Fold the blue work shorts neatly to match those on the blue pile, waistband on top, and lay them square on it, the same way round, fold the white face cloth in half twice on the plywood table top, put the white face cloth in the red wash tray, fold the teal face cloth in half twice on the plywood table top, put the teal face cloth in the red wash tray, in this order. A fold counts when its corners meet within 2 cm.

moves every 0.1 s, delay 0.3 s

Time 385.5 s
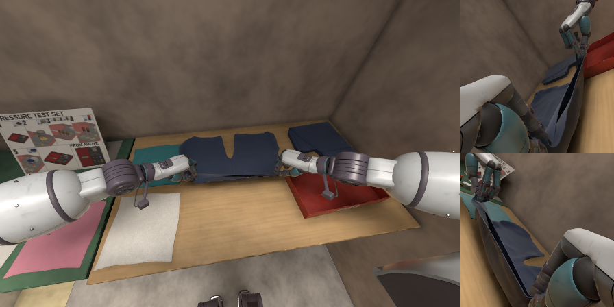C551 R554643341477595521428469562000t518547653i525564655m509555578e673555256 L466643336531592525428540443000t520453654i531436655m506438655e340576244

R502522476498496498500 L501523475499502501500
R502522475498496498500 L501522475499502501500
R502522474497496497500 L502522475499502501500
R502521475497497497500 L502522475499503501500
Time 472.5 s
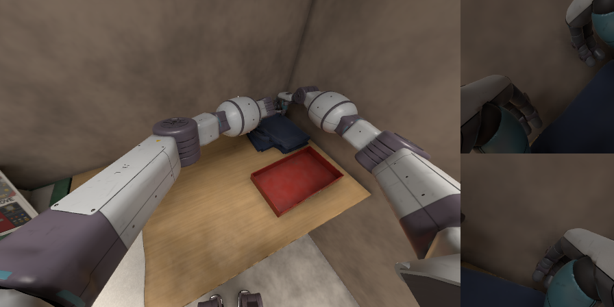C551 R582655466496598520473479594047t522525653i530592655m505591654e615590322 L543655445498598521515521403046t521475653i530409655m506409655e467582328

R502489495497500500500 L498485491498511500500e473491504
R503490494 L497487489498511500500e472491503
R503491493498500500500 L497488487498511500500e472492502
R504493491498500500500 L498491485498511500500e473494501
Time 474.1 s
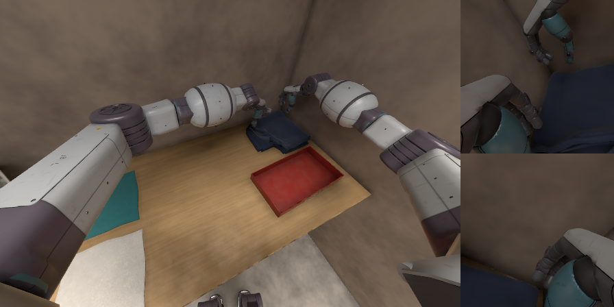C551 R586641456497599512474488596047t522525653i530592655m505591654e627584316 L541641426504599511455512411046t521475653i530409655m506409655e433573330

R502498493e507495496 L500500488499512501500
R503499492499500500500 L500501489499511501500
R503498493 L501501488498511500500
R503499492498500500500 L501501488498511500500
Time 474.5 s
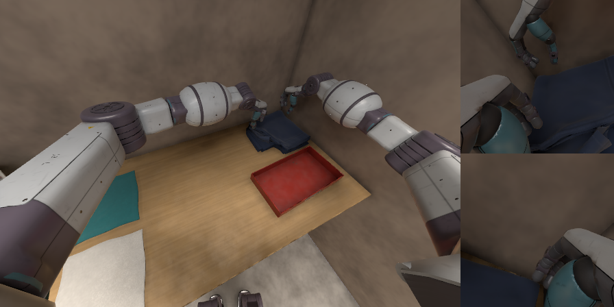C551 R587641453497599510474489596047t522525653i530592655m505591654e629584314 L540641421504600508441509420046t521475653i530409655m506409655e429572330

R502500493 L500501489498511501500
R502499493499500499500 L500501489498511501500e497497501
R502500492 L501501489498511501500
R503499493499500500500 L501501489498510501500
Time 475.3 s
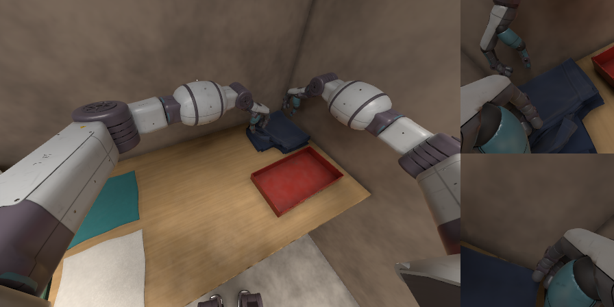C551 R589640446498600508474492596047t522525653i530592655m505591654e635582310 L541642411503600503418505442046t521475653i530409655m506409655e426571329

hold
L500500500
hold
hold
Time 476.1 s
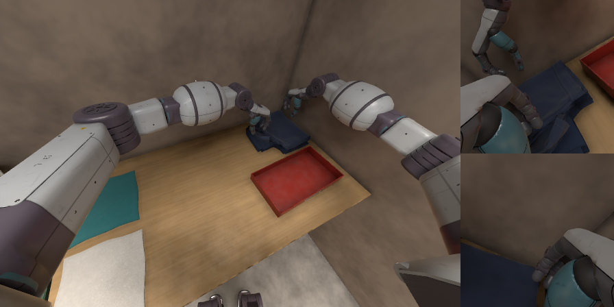C551 R590640445498600507474493596047t522525653i530592655m505591654e636582309 L541642409503600502415503448046t521475653i530409655m506409655e426572329

R494511516499500499500
R495513516
R495514516
R496516514500500499500
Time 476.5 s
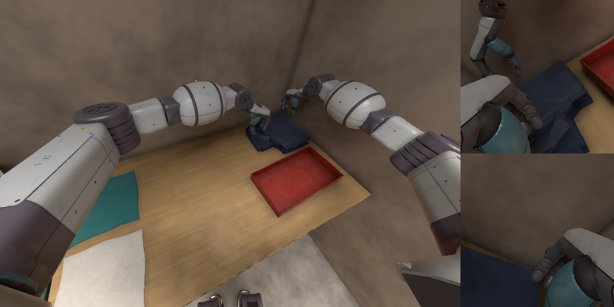C551 R588643450498600505473494596047t522525653i530592655m505591654e631583313 L541643409503600502415503448046t521475653i530409655m506409655e425572329

R496516513
R497515511499500499500
R497513508
R497509506
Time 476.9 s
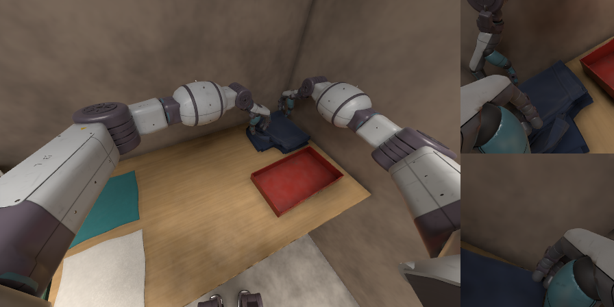C551 R586650456499600504473496596047t522525653i530592655m505591654e623585319 L541643409503600502415503448046t521475653i530409655m506409655e425572329

R499506503
hold
hold
hold
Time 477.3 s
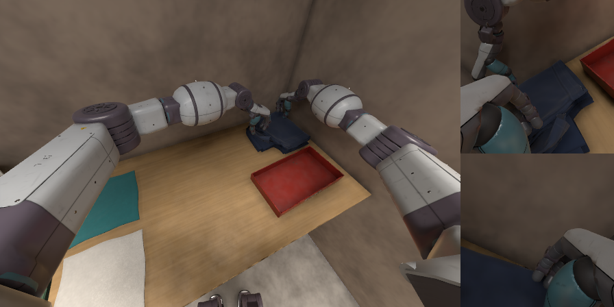C551 R585655459499600503473497596047t522525653i530592655m505591654e616587323 L541643409503600502415503448046t521475653i530409655m506409655e426572329

hold
R500501501
R500503502
R499504503
R499505503
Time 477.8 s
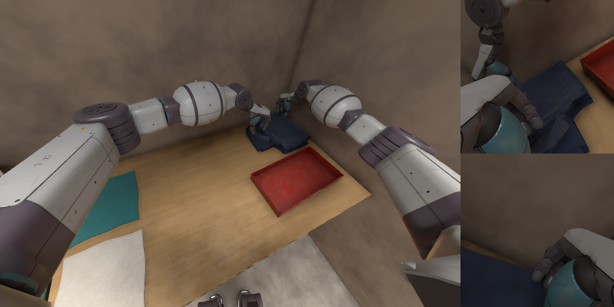C551 R585655459499600503473497596047t522525653i530592655m505591654e616587323 L541643409503600502415503448046t521475653i530409655m506409655e425572329

R499505503
R500505502
R500505502
R499505502
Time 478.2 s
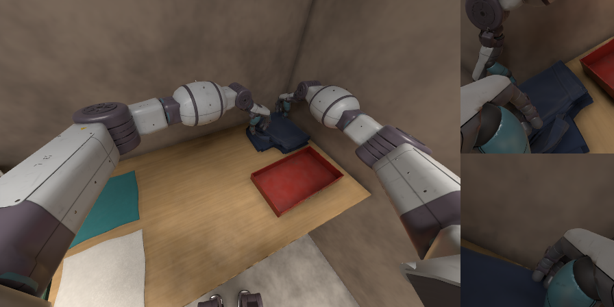C551 R585657460499600503473497596047t522525653i530592655m505591654e614587324 L541643409503600502415503448046t521475653i530409655m506409655e425572329

R499505501
R500505501
R500505501
R500505501e499498501
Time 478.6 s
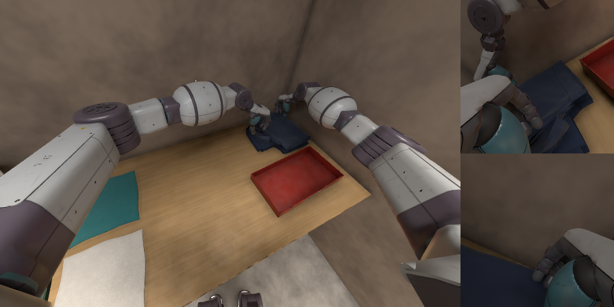C551 R584659461499600503473497596047t522525653i530592655m505591654e612588325 L541643409503600502415503448046t521475653i530409655m506409655e425572329

R500505501
R500505500
R500506500
R500506500
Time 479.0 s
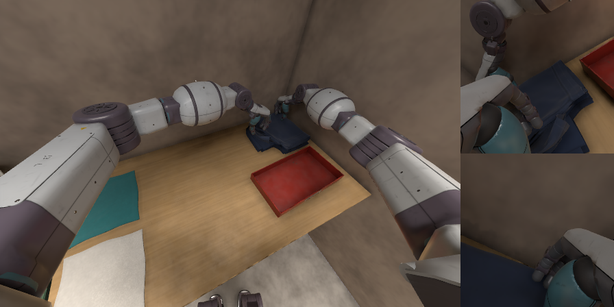C551 R584661461499600503473497596047t522525653i530592655m505591654e611588325 L541643409503600502415503448046t521475653i530409655m506409655e425572329

R500506501
R499506500
R499505500i500499500
R500500500
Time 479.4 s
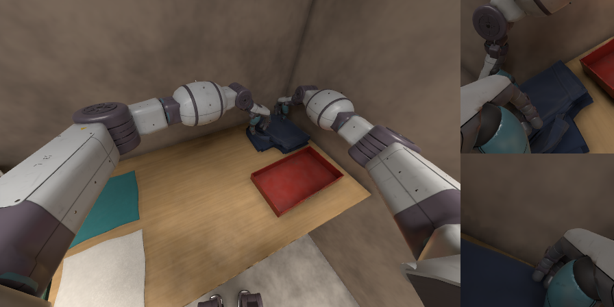C551 R584663461499600503473497596047t522525653i530592655m505591654e610588325 L541643409503600502415503448046t521475653i530409655m506409655e425572329

hold
hold
hold
Rm501501501
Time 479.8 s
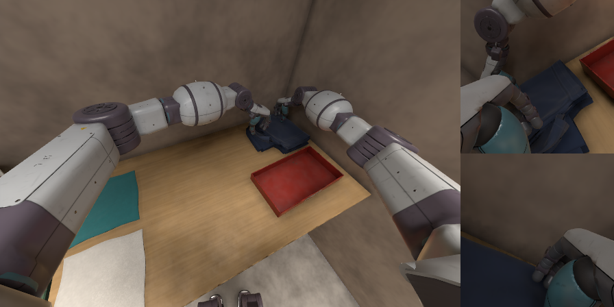C551 R584664462499600503473497596046t521525653i530591655m505591654e610589326 L541643409503600502415503448046t521475653i530409655m506409655e426572329

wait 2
R500501501500500501500 L502503503
Rt501500501i500501500 L504506506500501500500
L506510508500502500500
L507512510500503500500
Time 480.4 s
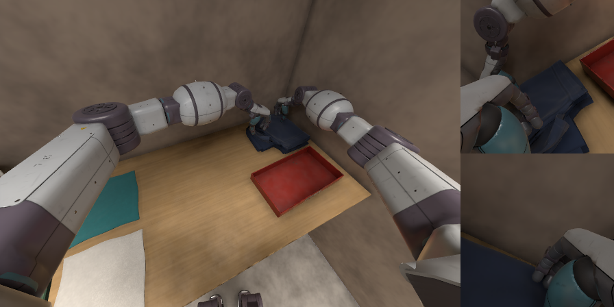C551 R584664461499600503473497596046t521525653i530591655m506591655e610589326 L541642409503600502415503448046t521475653i530409655m506409655e425572329

L508515511500503500500
Rm499500500 L506517511500503500500
L505519509500503500500
Rt500501499 L503519508500503500500
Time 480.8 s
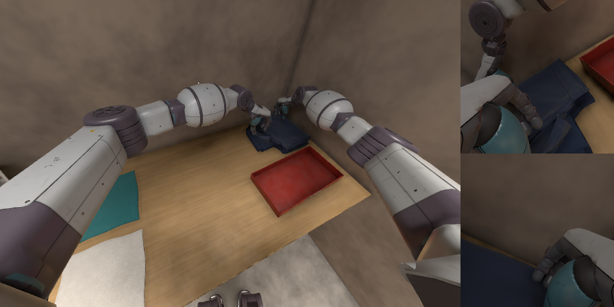C551 R584663462499600503473496596047t521524654i530591655m506591655e610589326 L543646412503600502413503450046t521475653i530409655m506409655e431574330

R500501500 L503518506500503500500
L501517505501502500500
Ri500500501 L501513504501502500500
L500509502e505502499
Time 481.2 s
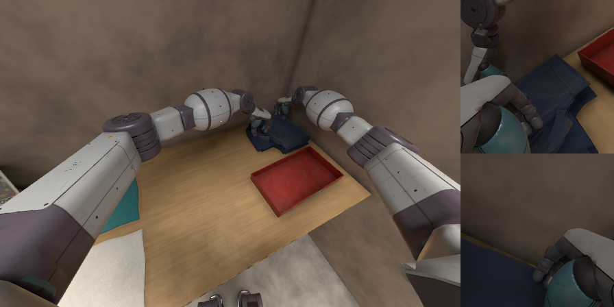C551 R584663462499600503473497596046t521525654i530591655m506591655e610589326 L546653416503600501411503454046t521475653i530409655m506409655e439580329

Ri500499500m500500499 L500506501e502500500
Le500499500
R500502500 L500501500
Rt501500500 L500499500
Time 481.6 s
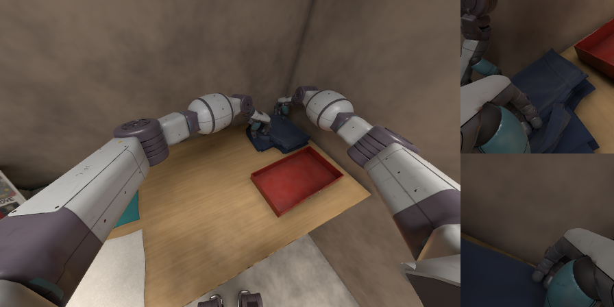C551 R584664462499600503473497596046t521525653i530591655m506591655e610589326 L546659417503600501410503457046t521475653i530409655m506409655e442583328

hold
Ri500501500m500501501 L500502500
L500503500
Rm501500501 L500505500
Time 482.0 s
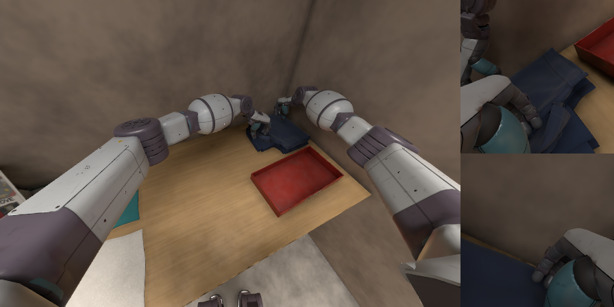C551 R584664462499600503473496596046t521525653i530591655m506591654e610589326 L546659417503600502410503457046t521475653i530409655m506409655e442583328

L500505501
L500505501
L501505501
L500506500
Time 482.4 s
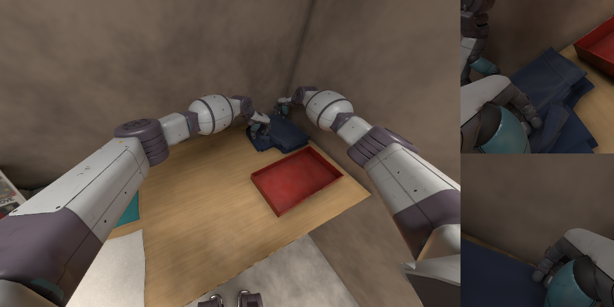C551 R584664462499600503473497596046t521525653i530591655m506592655e610589326 L546661417503600502410503457046t521475653i530409655m506409655e443584328

Rt500499501 L500505500
Ri500500499m499500500 L500505500
L500506500
R500501500 L500500500
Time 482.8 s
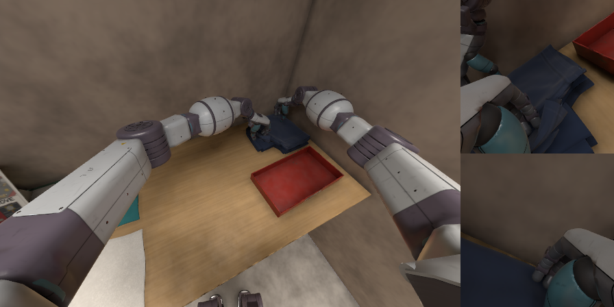C551 R584664462499600503473496596046t522525653i530591655m506591655e610589326 L546663417503600502410503457046t521475653i530409655m506409655e444585328

Lm500499500
hold
Ri500500501m500501500
R500500501
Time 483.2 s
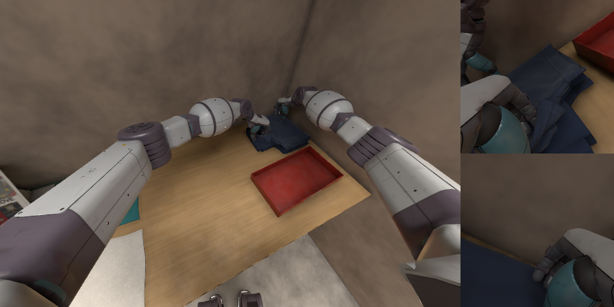C551 R584664462499600503473496596046t521525654i530591654m505591655e610589326 L546663417503600502410504457046t521475653i530409655m506409654e444585328

Rt500500499i500499501
hold
L499500500
L498498498
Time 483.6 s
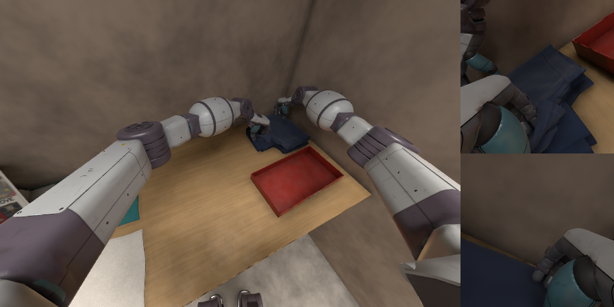C551 R584663462499600503473497596047t521525654i530591655m505592655e610589326 L546663417503600502410503457046t521475653i530409655m506409654e444585328

Rm501500500 L498497497
L497499498499500499500
R500501500i500500499 L497502498
L497504498500500500500
L498503498
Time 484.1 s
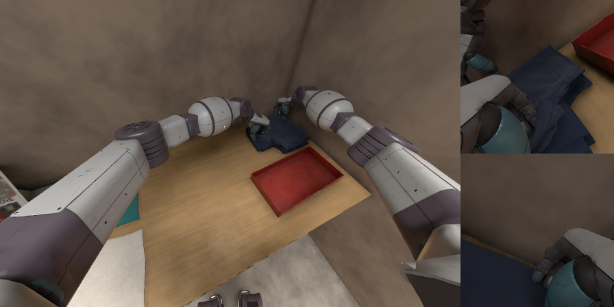C551 R584663462499600503473497596046t521525653i530591655m506591655e610589326 L546662416503600502410503457046t521475653i530409655m506408654e442585328

Ri500501500 L499502499
Rt500500501m499500500
Lm500501500
Li500502500
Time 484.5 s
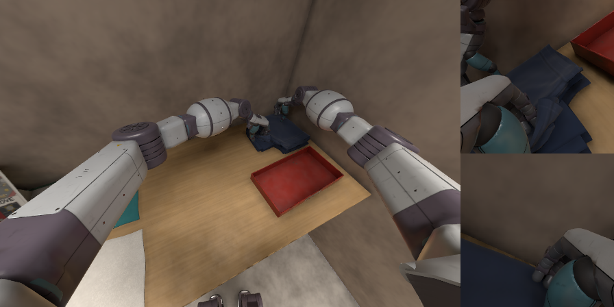C551 R584663462499600503473496596046t521525653i530591654m506591654e610589326 L545663416503600502410504457047t521475653i530408655m506408654e440586327

L500501500
L500502500
Ri500500501 L500502500
L500502500i501502499
L500502500
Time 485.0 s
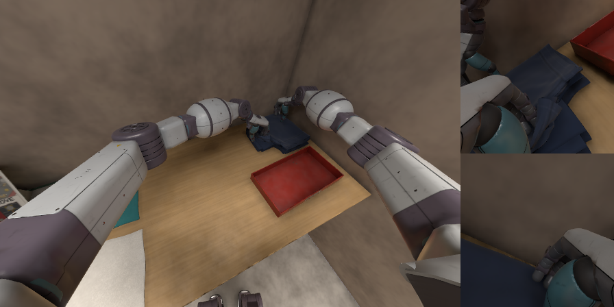C551 R584663462499600503473497596046t521525654i530591654m505591654e610589326 L545663416504600501410504457046t521475653i530408655m506409654e440586327

Rt500500499
Li500501500
Rm501500500
Lm501499501
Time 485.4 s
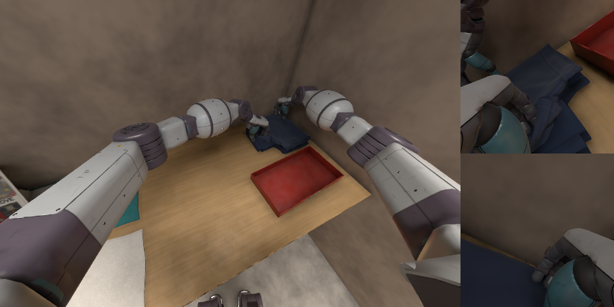C551 R584663462499600503473497596046t521525653i530591655m505591654e610589326 L545664416504600502410504457046t521475653i530409654m506409654e441586327

hold
Ri500501499
Lm500501500
L500502500t500496500i500504500m500505500
Rm499501500 Lt500495500m499506500
Li500505500
Rt500501500m499500500 Lt500496500i500505500m500506500
Rt500505500i500498500m500498500 Lt500496500i500505500m500506500
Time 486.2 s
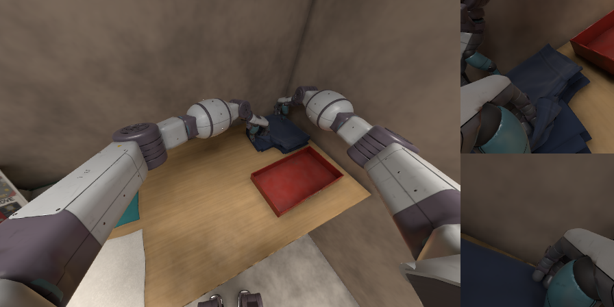C551 R584663462499600503473496596047t521525653i530592654m506591654e610589326 L545664416504600502410504457043t521473653i530410655m506411655e441586327

Rt501509499i500495500m500496500 Lt500496500i500506500m500506499
Rt501510498i500494499m500496499 Lt500496500i500506500m500507499
Rt500506499 Lt500496500i500507499m500507499
Rt500501500i500499500m500498500 Lt500496500i500508499m500505500
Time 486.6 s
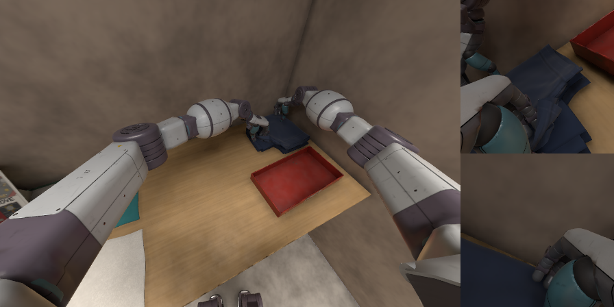C551 R584663462499600503473496596043t522527653i530591654m505591654e610589326 L545664416504600502410504457033t522468653i530413655m506416655e441586327

Rt499498501i500501501m500499501 Lt500496500i500508499m500505500
Lt500496500m500505500
Lt499496500i500506500m500505500
Rm500499500 Lt499496500i500506500m500505500
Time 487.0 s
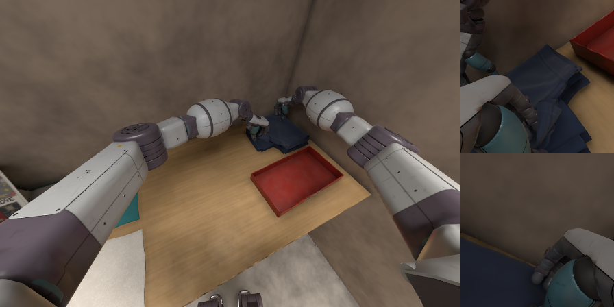C551 R584664462499600503473496596034t522533652i530587654m505587654e610589326 L545664416504600502410504457023t522464653i530418655m506422655e441586327

Lt500496500i500507499m500506500
Rt500499500 Lt500495500i500503499m500506500
Lt500495500m500506500
Lt500495500m500506499
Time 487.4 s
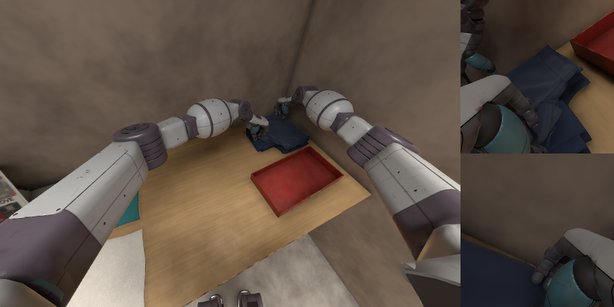C551 R584663462499600503473496596035t522531653i530587654m505587654e610589326 L545664416504600502410504457014t521459653i530422656m505428655e441586327

Lt500495500m500504499
Lt500495500m501501499
Lt500495500
Lt500495499
